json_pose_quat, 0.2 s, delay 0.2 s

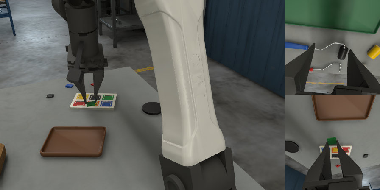R 405 -229 66, 14 -4 -99, 20 98 -1, 18. L 400 296 125, 0 3 -100, 3 100 3, 75. Camera -142 -129 370, 81 -33 -48, -38 -93 0
{"right": {"position": [0.405, -0.229, 0.066], "rotation": [0.073, 0.101, 0.992, -0.013], "gripper": 0.018}, "left": {"position": [0.400, 0.296, 0.125], "rotation": [0.001, -0.013, -1.000, -0.015], "gripper": 0.075}}

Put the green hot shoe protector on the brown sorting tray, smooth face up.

{"right": {"position": [0.342, -0.187, 0.049], "rotation": [0.067, 0.032, 0.997, -0.009], "gripper": 0.016}}
